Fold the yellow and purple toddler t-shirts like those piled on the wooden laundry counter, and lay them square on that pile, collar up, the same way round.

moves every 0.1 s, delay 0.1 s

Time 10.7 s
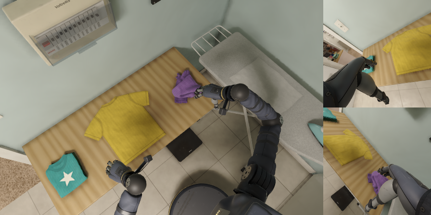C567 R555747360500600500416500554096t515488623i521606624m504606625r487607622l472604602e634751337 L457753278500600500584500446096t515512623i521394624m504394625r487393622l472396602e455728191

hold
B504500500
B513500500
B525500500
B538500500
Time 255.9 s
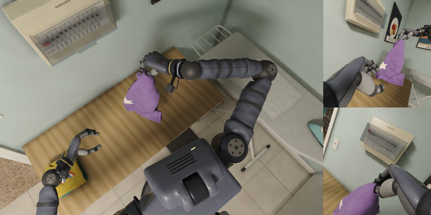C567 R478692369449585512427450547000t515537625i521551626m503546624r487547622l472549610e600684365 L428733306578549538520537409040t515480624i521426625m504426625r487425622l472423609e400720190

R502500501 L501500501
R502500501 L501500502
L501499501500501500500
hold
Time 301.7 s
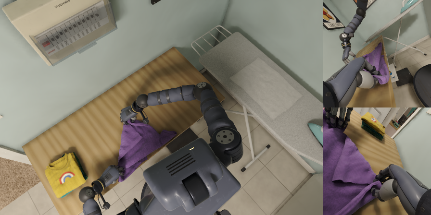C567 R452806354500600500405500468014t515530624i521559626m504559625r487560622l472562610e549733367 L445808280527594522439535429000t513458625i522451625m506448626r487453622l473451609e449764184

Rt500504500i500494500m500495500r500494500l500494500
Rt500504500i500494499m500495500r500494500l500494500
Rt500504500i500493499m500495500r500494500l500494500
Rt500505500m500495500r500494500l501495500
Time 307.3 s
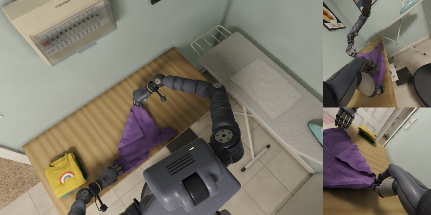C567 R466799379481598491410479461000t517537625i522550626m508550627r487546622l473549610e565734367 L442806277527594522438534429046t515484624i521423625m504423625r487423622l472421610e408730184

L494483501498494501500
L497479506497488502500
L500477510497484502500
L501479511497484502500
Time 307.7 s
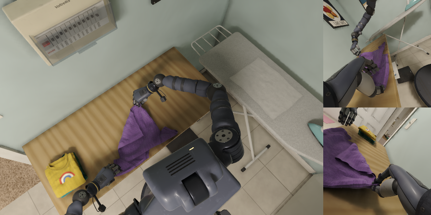C567 R466799378481598491410479461000t517537625i522550626m508550627r487546622l473549610e565734367 L440799278524595522445532423045t515484624i521423625m504423625r487423622l472421610e406723182

L501484510498486501500
L502489509498488500500
L503492509498489500500
L504493511498488500500
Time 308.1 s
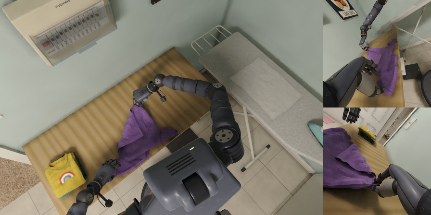C567 R466799378481598491410479461000t517537625i522550626m508550627r487546622l473549610e565734367 L440792282517596523461528412045t515483624i521423625m504423625r487423622l472421610e403717182

L505493513498486500500
L506493515498484500500
L507494518498483501500
L508494520498483501500
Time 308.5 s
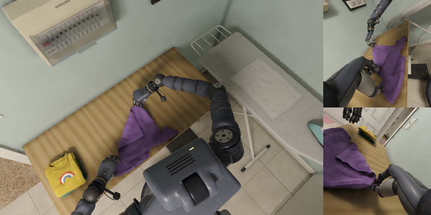C567 R466799378481598491410479461000t517537625i522550626m508550627r487546622l473549610e565734367 L442789287513597523480525405045t515483624i521423625m504423625r487423621l472421610e407725181

L509494520498483501500
L511495520498483500500
L512496521498483500500
L512496521497484501500
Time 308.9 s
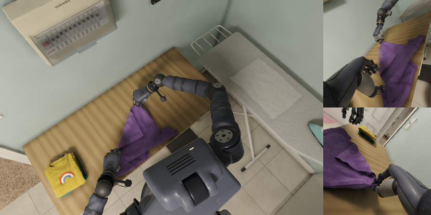C567 R466799378481598491410479461000t517537625i522550626m508550627r487546622l473549610e565734367 L446786296507597522504522402045t515483624i521423625m504423625r487423621l472421610e417744185

L512497520497484501500
L512498519498483500500e532537532
L512500518499483500500
L513501518499484501500
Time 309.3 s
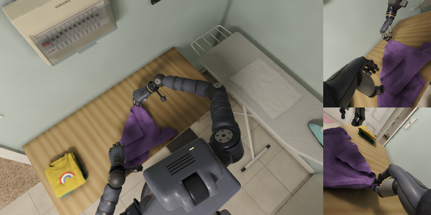C567 R466799378481598491410479461000t517537625i522550626m508550627r487546622l473549610e565734367 L450785305501598519529518406045t515483624i521423625m504423625r487423621l472421610e431763198

L513502518499484501500
L512503518500483500500
L512505517500483500500
L513507517500484500500
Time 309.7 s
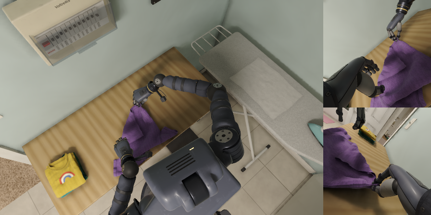C567 R466799379481598492410479461000t517537625i522550626m508550627r487546622l473549610e565734367 L456786312496598518551518416045t515483624i521423625m504423625r487423621l472421610e447773211

L514508517500484500500
L514509517500483500500
L514509517500483501500e530503526
L514510517500484501500e527501526
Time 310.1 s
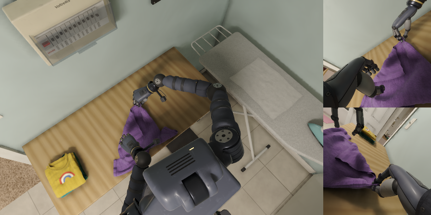C567 R466799378481598492410479461000t517537625i522550626m508550627r487546622l473549610e565734367 L461789320492598517571517431045t515483624i521423625m504423625r487423621l472421610e462778222

L514511517500484500500e523499527
L511509513500488500500e514499521
Le504499510
L500501501500499500500
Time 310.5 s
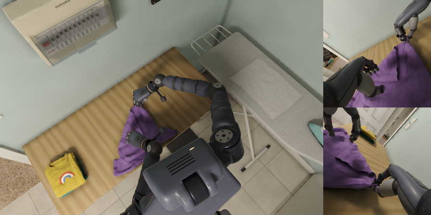C567 R466799379481598491410479461000t517537625i522550626m508550627r487546622l473549610e565734367 L467794327488598514584518449045t515483624i521423625m504423625r487423622l472421610e472777233

hold
hold
Le489500503
L501500500e472498509
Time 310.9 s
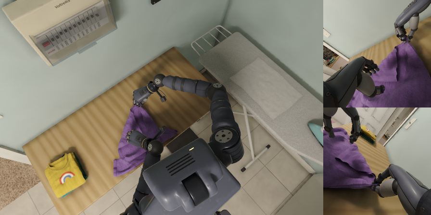C567 R466799378481598492410479461000t517537625i522550626m508550627r487546622l473549610e565734367 L467794327488598514584518449045t515483624i521423625m504423625r487423621l472421610e472777234

Le462495514
Le460493516
Le462490517
Le464488518
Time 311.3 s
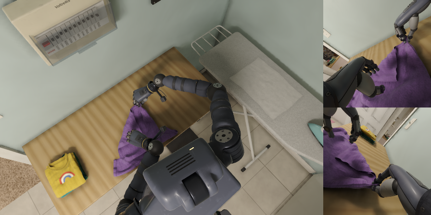C567 R466799379481598492410479461000t517537625i522550626m508550627r487546622l473549610e565734367 L467794327488598515584518449045t515483624i521423625m504423625r487423621l472421610e458776239

L501500501499500499500t500499500r500501500l500501500e470487519
L503503506497497497500t500494500i500502500m500502500e490492519
L506506511496493495500t500498500m500501500e510498518
L508511512495492494500t500496500m500502500e518500516
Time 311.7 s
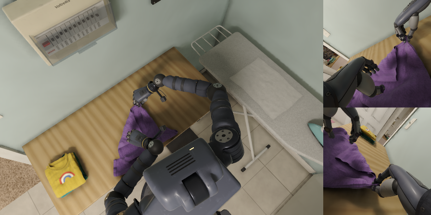C567 R466799378481598492410479461000t517537625i522550626m508550627r487546622l473549610e565734367 L467795328489599513586516451044t515482624i521423625m504424625r487424622l472422610e447771247

L508514512495492494500t500502500m501500500
L506518510495492494500m501500500
L504521508495492495500m500499500e510498512
L503524506496493495500m499500500e499495513
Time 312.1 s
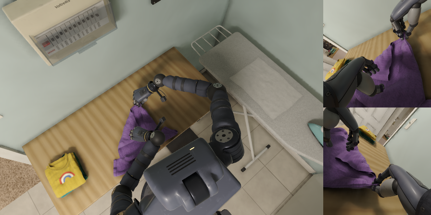C567 R466799379481598491410479461000t517537625i522550626m508550627r487546622l473549610e565734367 L471801333497600504592505461041t515481624i521425625m505425625r487424622l472422610e455771253

L502525505497494495500e493494511
L500516503e495496506
L500505501500499499500e498498502
hold
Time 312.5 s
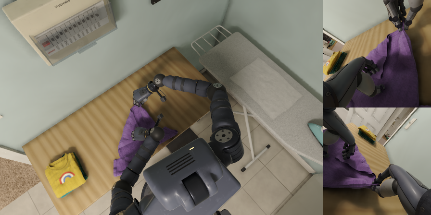C567 R466799379481598491410479461000t517537625i522550626m508550627r487546622l473549610e565734367 L472810335503600499595497469042t515482624i521425625m504425625r487424622l472422610e454769257

L500500499
hold
hold
L499500500t500495500i500504500m500505500r500505500l500503500
L498501501
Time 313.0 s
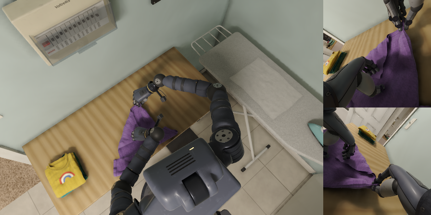C567 R466799379481598491410479461000t517537625i522550626m508550627r487546622l473549610e565734367 L472810335503600500595497469042t515482624i521425625m504425625r487424622l472422610e453769257

L497501501i500504500m500505500r500505500l500503500
L496501501t500496500i500504500m500505500r500505500l500503500
L496500500t500496500i500504500m500505500r500505500l500504500
L497500500i500504500m500505500r500505500l500504500
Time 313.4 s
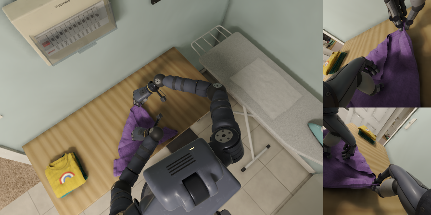C567 R466799378481598491410479461000t517537625i522550626m508550627r487546622l473549610e565734367 L471811335503600500595497469032t515477624i521430625m504431625r487430622l472425610e453769257

L497500500t500496500i500504500m500505500r500505500l500505500
L496500501t500496500i500504500m500506500r500505500l500505500
L496500501t500496500i500504500m500506500r500505500l500506500
L497500500t500496500i500504500m500506500r500505500l501506500
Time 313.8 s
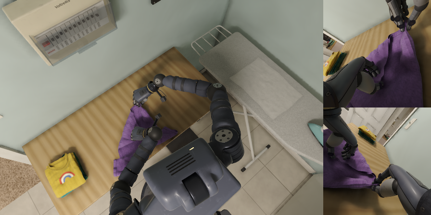C567 R466799378481598491410479461000t517537625i522550626m508550627r487546622l473549610e565734367 L469811335503600500595497469021t515472624i521435625m504437626r487437622l472431610e452769257

L497500500t500496500i500504500m500506500r500505500l501506499
L497500501t500496500i500504500m500506500r500505500l500506499
Lt500496500i500504500m500506499r500505500l500506500
Lt500495500i500504500m500506499r500505500
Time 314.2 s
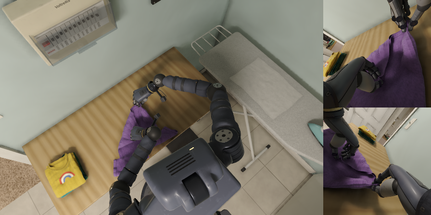C567 R466799378481598491410479461000t517537625i522550626m508550627r487546622l473549610e565734367 L468811336503600500595497469010t515467624i521440625m504445626r487443622l473439609e451769257

Lt500495500i500504500m500506500r500505500l500505500
Lt500495500i500504500r500505500l500506500
Lt500495500i500505500m501504500r500506500
Lt500495500i500505500l500505500
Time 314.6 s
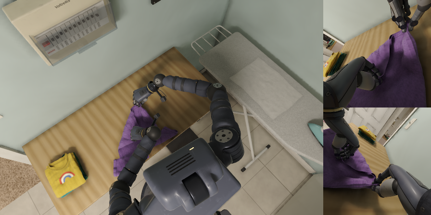C567 R466799379481598491410479461000t517537625i522550626m508550627r487546622l473549610e565734367 L468811336503600500595497469000t515462625i521445625m503451626r487449622l472445609e451769257

Lt500493499i500506499l500504500
Lt499492499i500507499m500502499
L500498500t500491497i500505498m500503498
L497488500500501499500t501478491i499512495m500507496
